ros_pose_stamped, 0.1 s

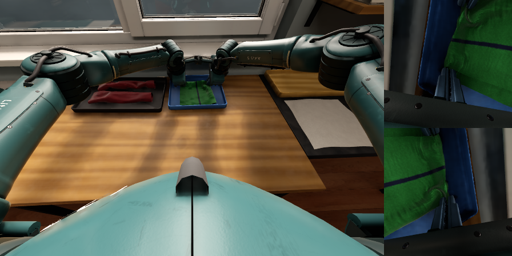R 694 -80 41, 51 18 -84, 85 5 52, 3. L 688 42 42, 52 -12 -85, -86 -4 -52, 2. Base. Head 0 52. Camera 105 0 432, 62 0 -78, 0 -100 0
right_pose: {position: {x: 0.6940, y: -0.0803, z: 0.0407}, orientation: {x: 0.645, y: 0.711, z: 0.246, w: 0.134}}
right_gripper: {position: 0.0029}
left_pose: {position: {x: 0.6881, y: 0.0418, z: 0.0419}, orientation: {x: -0.683, y: 0.676, z: -0.235, w: 0.145}}
left_gripper: {position: 0.0018}
base: {forward: 0.0000, left: 0.0000, turn_left: 0.000}
head: {pan: 0.001, tilt: 0.902}

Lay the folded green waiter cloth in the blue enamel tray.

right_pose: {position: {x: 0.7009, y: -0.0803, z: 0.0356}, orientation: {x: 0.645, y: 0.710, z: 0.248, w: 0.136}}
right_gripper: {position: 0.0014}
left_pose: {position: {x: 0.6951, y: 0.0418, z: 0.0358}, orientation: {x: -0.682, y: 0.676, z: -0.238, w: 0.149}}
left_gripper: {position: 0.0000}
base: {forward: -0.0002, left: 0.0000, turn_left: 0.000}
